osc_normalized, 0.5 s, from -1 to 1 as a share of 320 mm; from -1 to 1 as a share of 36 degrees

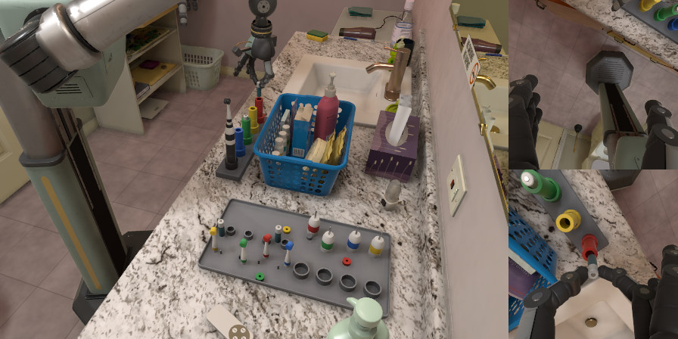R 512 113 164, -3 3 -100, -60 80 5, 9, tips 0 -14 144, 23 87 141, 0 12 146, -23 78 145. L 300 208 345, 0 0 -100, 0 -100 0, 126, tips 0 76 145, 23 -74 147, 0 -74 147, -23 -74 147. Base. Camera 432 -914 670, 5 76 -64, 100 -6 0

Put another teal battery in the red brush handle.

[-0.002, -0.010, -0.009, 0.000, 0.000, 0.000, 1.00, 0.000, 0.000, 0.000, 0.000, 0.000, 0.000, 0.000, 0.000, 0.000, 0.000, 0.000, 0.000, 0.001, -0.001, 0.000, 0.000, 0.000, 0.000, -1.00, 0.000, 0.000, 0.000, 0.000, 0.000, 0.000, 0.000, 0.000, 0.000, 0.000, 0.000, 0.000, 0.000, 0.000, 0.000]
